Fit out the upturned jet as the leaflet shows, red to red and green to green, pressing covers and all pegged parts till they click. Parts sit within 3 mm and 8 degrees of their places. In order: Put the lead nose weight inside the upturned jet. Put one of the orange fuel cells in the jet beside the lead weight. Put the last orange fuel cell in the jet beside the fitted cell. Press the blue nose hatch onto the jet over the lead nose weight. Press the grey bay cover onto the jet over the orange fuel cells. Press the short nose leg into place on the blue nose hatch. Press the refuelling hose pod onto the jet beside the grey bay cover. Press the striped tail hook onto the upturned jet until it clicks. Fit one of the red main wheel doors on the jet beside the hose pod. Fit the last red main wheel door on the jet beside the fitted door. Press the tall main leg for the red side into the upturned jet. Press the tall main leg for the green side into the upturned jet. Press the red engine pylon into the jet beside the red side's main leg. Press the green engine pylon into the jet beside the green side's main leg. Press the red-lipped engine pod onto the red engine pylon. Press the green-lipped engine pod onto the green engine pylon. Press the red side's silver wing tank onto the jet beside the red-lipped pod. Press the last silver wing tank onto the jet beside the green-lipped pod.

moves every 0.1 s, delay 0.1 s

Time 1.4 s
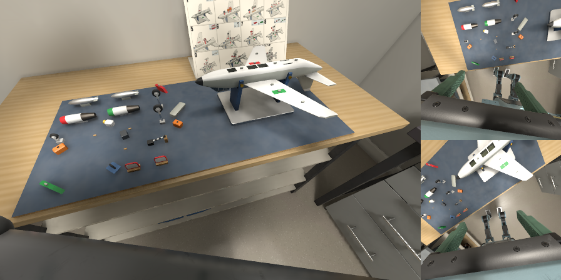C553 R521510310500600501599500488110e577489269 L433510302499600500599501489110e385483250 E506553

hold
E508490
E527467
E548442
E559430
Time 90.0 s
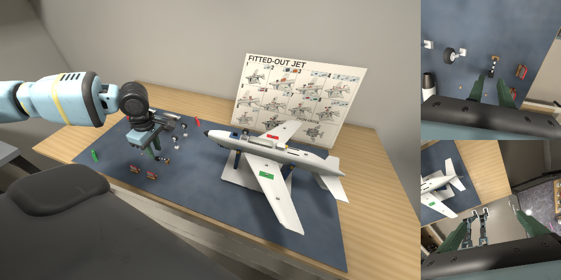C547 R603539258501600500587500451110e627519194 L453616341499600500462500408028e383546312 E529546

L500514500
L500513500
L500511500
L500508500
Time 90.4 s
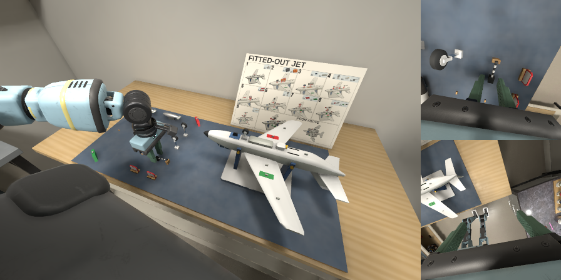C547 R603539258501600500587500451110e627519194 L453622341500600500462500407028e384547312 E529546

L500505500
L500503500
hold
hold
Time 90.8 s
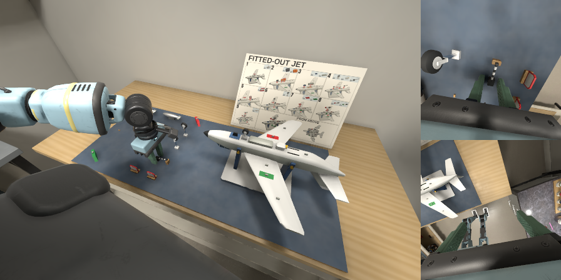C547 R603539258501600500587500451110e627519194 L453624341500600500462500407028e384548313 E529546

hold
L500499500500500500472
hold
L500500500
hold
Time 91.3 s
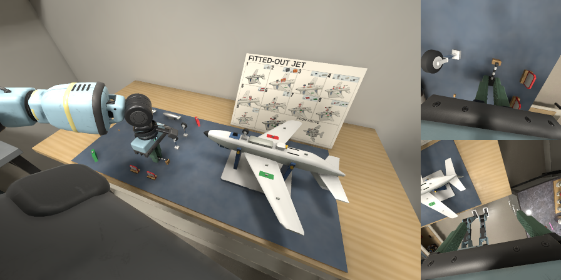C547 R603539258501600500587500451110e627519194 L453624341500600500462500407013e384548313 E529546

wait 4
L500497500
L500494500
L500491500
L502487500
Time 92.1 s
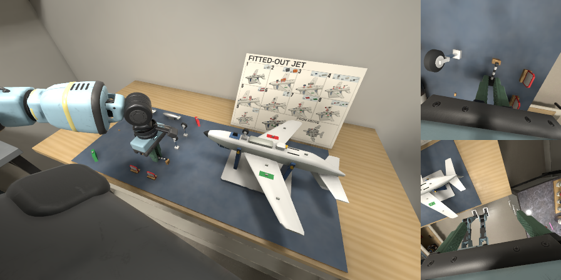C547 R603539258501600500587500451110e627519194 L453623341500600500463500407012e384548312 E529546

L509478498
L518471496e509490508
L530465494e520483516
L541462492e529482521
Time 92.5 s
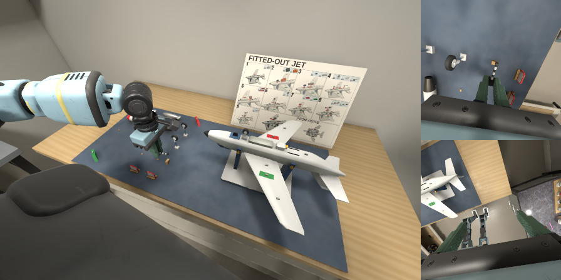C547 R603539258501600500587500451110e628519194 L457614340500600501463501407012e386545314 E529546

L549463491e538482524
L552466490e544483524
L554469490e547480521
L555471489
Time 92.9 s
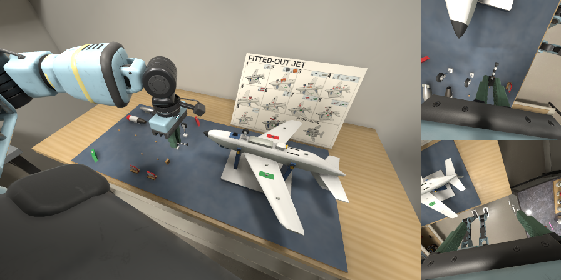C547 R603539258501600500587500451110e627519194 L477597336499600501463500407012e402537323 E529546

L556473489
L556475489
L557477488e556481505
L558478488
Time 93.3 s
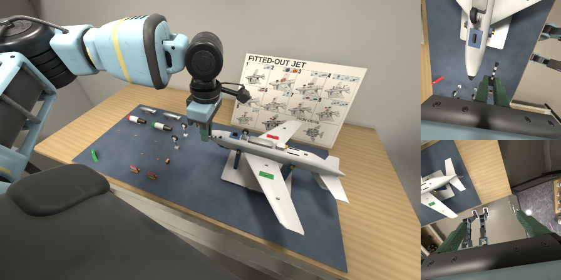C547 R603539258501600500587500451110e627519194 L502585331499600500463500407012e425529330 E529546

L559480489
L560483489
L560487488e559493489
L560489488e560492483
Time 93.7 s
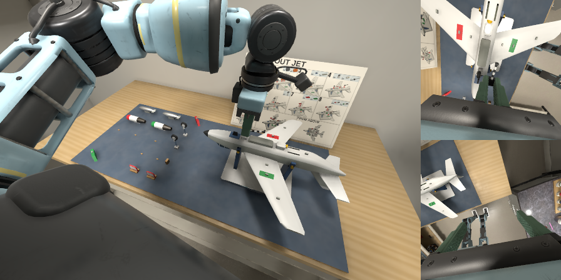C547 R603538258501600500587500451110e627519194 L528576325499600500463500407012e452523328 E529546

L559494489e558499480
L556501489e556504477
L548509491
L538517494
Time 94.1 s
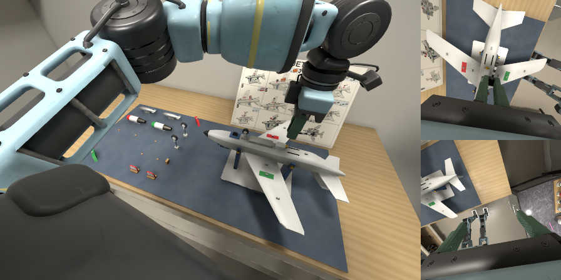C547 R603538258501600500587500451110e627519194 L554573319499600500463499407012e478522319 E529546

L524523497
L513524499
L505520501
L501514501
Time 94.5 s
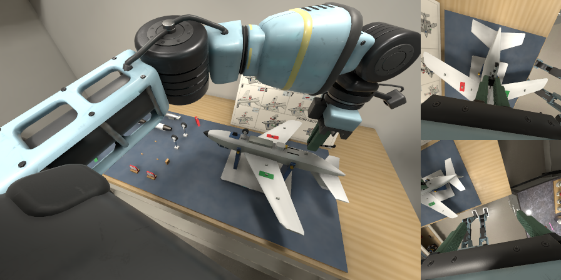C547 R603538258501600500587500451110e627519194 L566582317499600500463500407012e489529314 E529546

L499507501
hold
L500500500
hold
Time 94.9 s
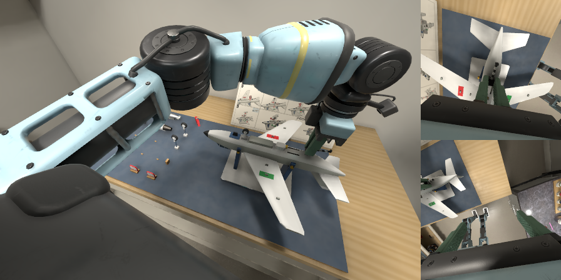C547 R603538258501600500587500451110e627519194 L567586317500600500463500407012e489531314 E529546

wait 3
L500502500
L500503500500499501500
L500504500
L500504500
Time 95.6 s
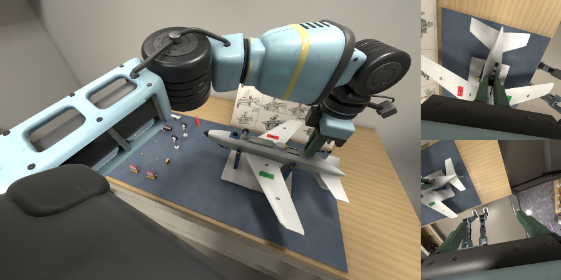C547 R603538258501600500587500451110e627519194 L567587317499600500463500407012e490531314 E529546

L500504500
L500503500
L500504500
L500504500
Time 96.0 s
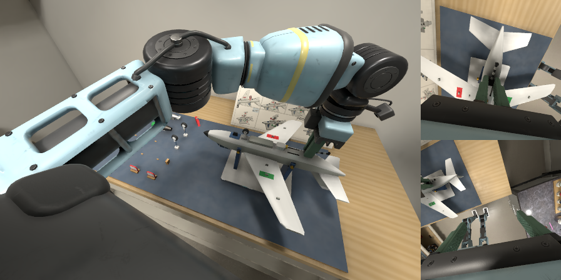C547 R603538258501600500587500451110e627519194 L567588317499600500463500407012e490532314 E529546

hold
L500503500500500500500
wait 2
L500505500
L500507500e500499501
L500510500
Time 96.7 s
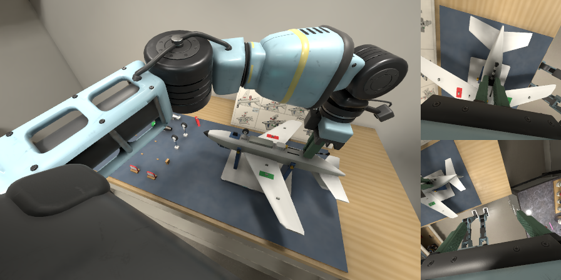C547 R603538258501600500587500451110e627519194 L567589317498600501463500407012e490532314 E529546

L500512500
hold
L500510500
L500507500
L500502500
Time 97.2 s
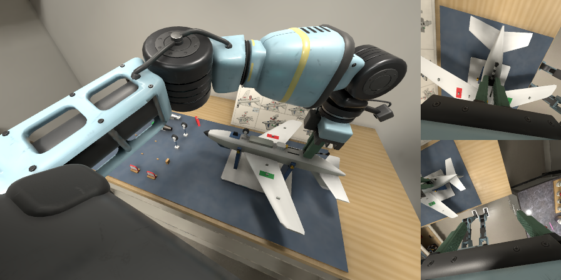C547 R603538258501600501587500451110e628519194 L567589317499600501464501407012e490531314 E529546

L500500500
L501498500
L501497500
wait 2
L500497500500500500511
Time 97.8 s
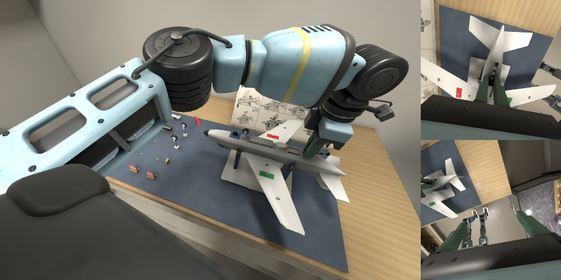C547 R603538258501600500587500451110e627519194 L567588317498600501463500407012e490531313 E529546

hold
hold
hold
hold
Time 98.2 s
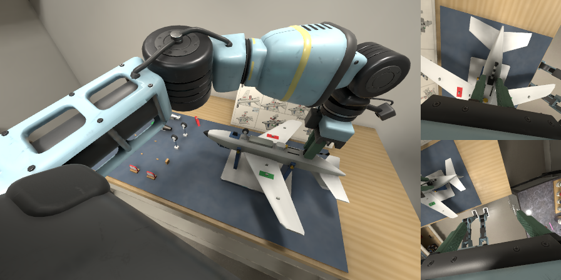C547 R603538258501600500587500451110e627519194 L567588317498600501463500407023e490531313 E529546

hold
L500493500
L499486500
L491482500
L480483500
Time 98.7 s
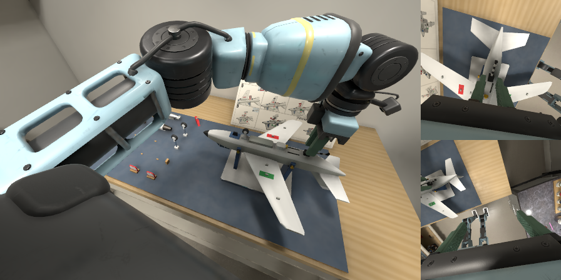C547 R603538258501600500587500451110e627519194 L566584317498600501463500407023e490529313 E529546

L465487501e464486519
L451494502e452488524
L441501503e442493525
L437506503499500500500e438497522
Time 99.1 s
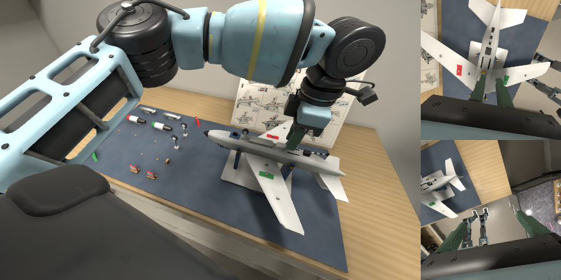C547 R603538258501600500587500451110e627519194 L549579318499600501463501407023e475524321 E529546

L436510502
L436513501
L436515502
L437517503e438510503
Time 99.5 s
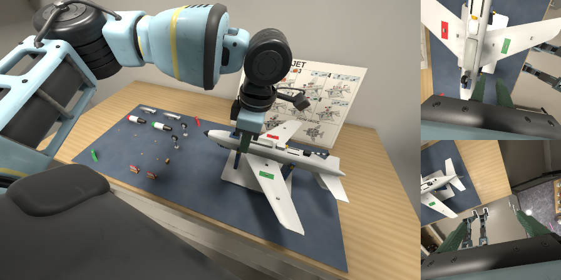C547 R603538258501600500587500451110e627519194 L521584319499600501463501407023e448525329 E529546

L437519502499501501500e439509497
L438519501
L439520502
L439521503500500500500
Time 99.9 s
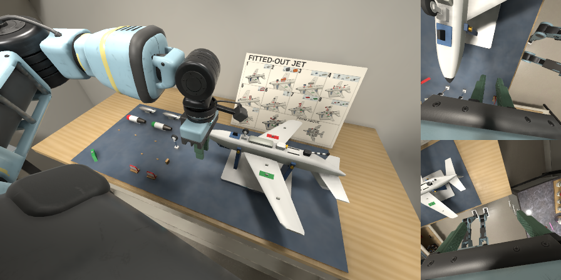C547 R603538258500600500587500451110e627519194 L493592320499600500463500407023e420530329 E529546

L440524502
L443525501e444518471
L449524501
L457523501
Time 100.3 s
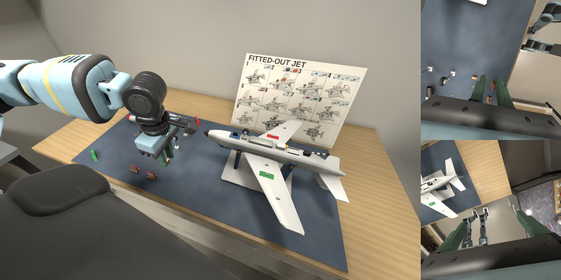C547 R603538258501600500587500451110e628519194 L467602322500600500463500407023e393539319 E529546

L466522501
L475519501
L485515501
L493511500
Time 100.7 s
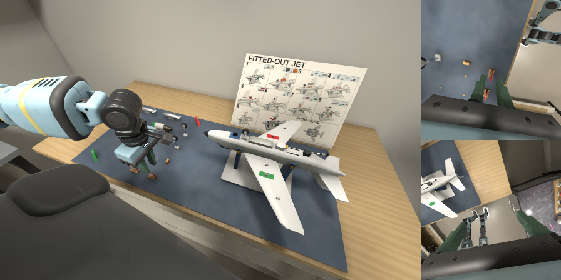C547 R603539258501600500587500451110e627519194 L454611322499600500463500407023e379545308 E529546

L497506500
hold
hold
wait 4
L501504501
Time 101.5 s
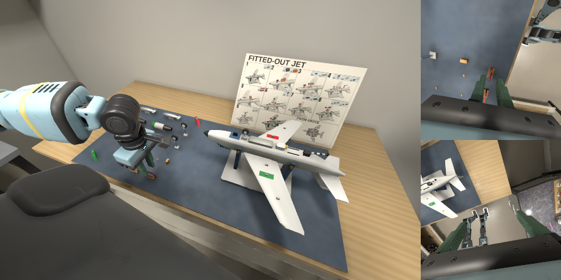C547 R603539258501600500587500451110e627519194 L452614322499600500463500407023e378546306 E529546

L501508501
L500511500
L500512500
L500512500
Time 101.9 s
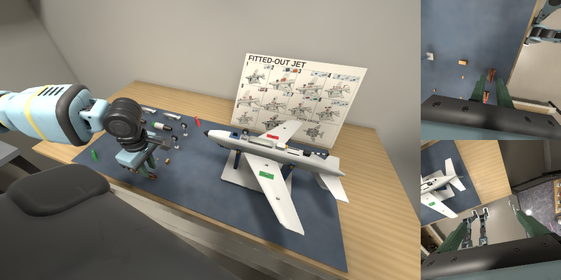C547 R603539258501600500587500451110e627519194 L452617322499600500463500407023e379547307 E529546

L500510500
L500507500
L500504500
L500502500
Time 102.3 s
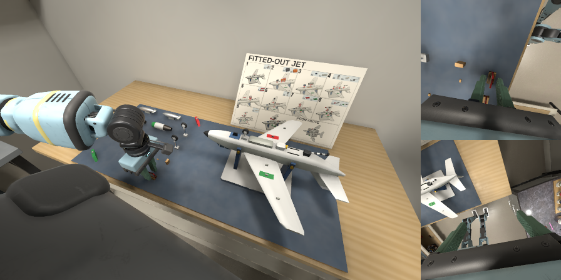C547 R603539258501600500587500451110e627519194 L452621322499600500463500407023e379548308 E529546

hold
hold
hold
L500500500500500499477
hold
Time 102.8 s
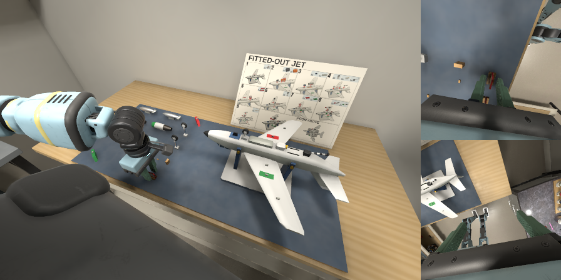C547 R603539258501600500587500451110e627519194 L452622322499600500463500407023e379548308 E529546

hold
hold
hold
hold
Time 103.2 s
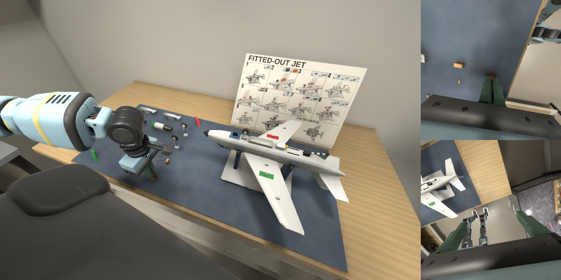C547 R603539258501600500587500451110e627519194 L452622322500600500463500407002e379548307 E529546

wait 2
L500497500
L500494500
L500492500
L501488500
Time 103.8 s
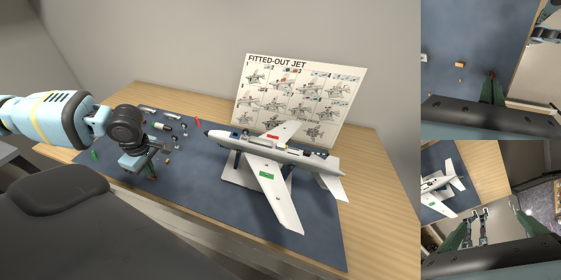C547 R603539258501600500587500451110e627519194 L452620322500600500463500407002e379548307 E529546

L506481500
L513474500
L527469500e522485521
L541467501e535480531
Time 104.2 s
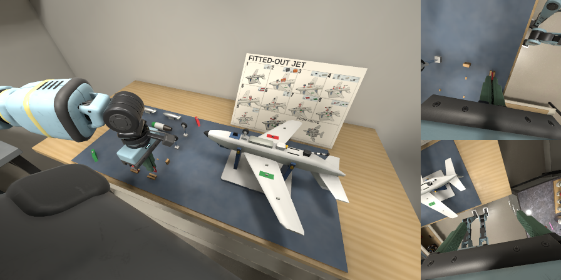C547 R603539258501600500587500451110e628519194 L457610322500600500463500407002e380546308 E529546

L549469501e546478533
L553473500e552479531
L555475501e555480527
L557477501e556481522
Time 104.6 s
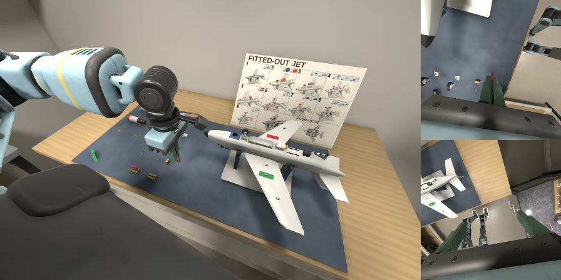C547 R603539258501600500587500451110e627519194 L479597322499600500463500407002e399537322 E529546

L557479500e557481516
L557481500
L558482501
L559484501
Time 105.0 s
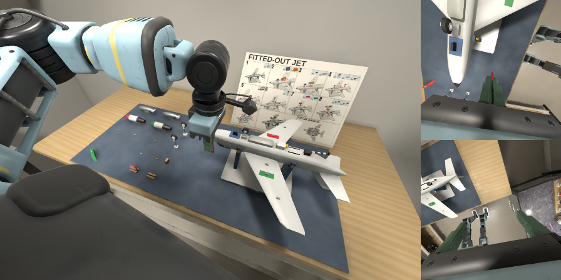C547 R603537258501600500587500451110e627518194 L504587322499600500463500407002e424528329 E529546

L559486501e558490499
L559487501e559490494
L558488501
L557491501
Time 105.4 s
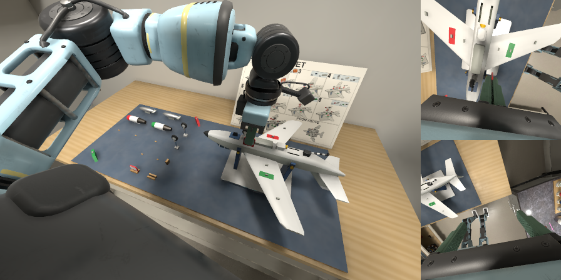C547 R603539258501600500587500451110e627519194 L531582322499600500463500407002e451524329 E529546

L552493501
L545496501
L537500502e536502484
L529503502
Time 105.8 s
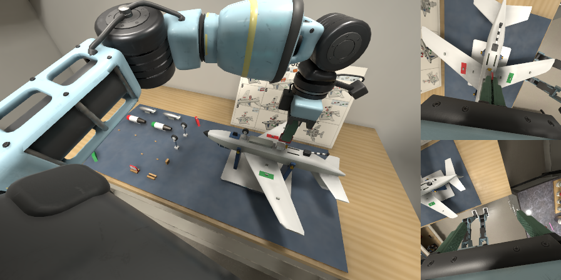C547 R603538258501600500587500451110e627519194 L553579322499600500463499407002e473525322 E529546

L519508502
L509513501
L503513501
L501511501
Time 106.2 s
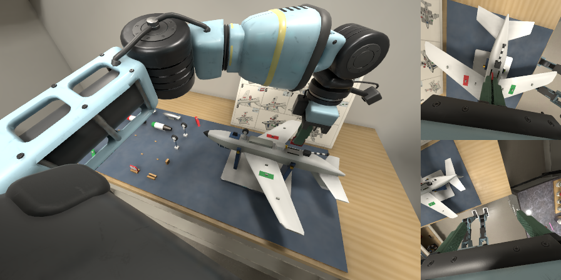C547 R603539258501600500587500451110e627519194 L560583322500600500463500407002e483528318 E529546

L500507500
hold
hold
hold
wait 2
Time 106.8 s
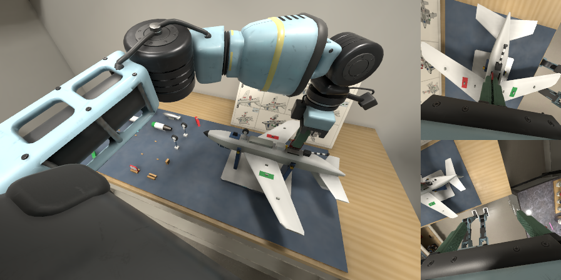C547 R603539258501600500587500451110e627519194 L560585322500600500463500407002e483530318 E529546

hold
L500501501
L500502501
L500503501500500499500
L500503500
L500503500
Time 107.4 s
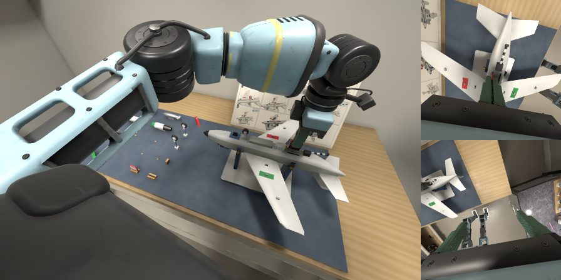C547 R603539258501600500587500451110e627519194 L560586323501600500463501407002e483530319 E529546

L500502500
L499501499
L499502498
L499502498
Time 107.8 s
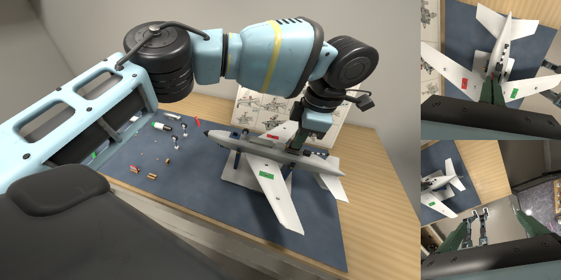C547 R603539258501600500587500451110e627519194 L560587322501600500463501407002e482530319 E529546

hold
L500502499
L500504500
L500505501
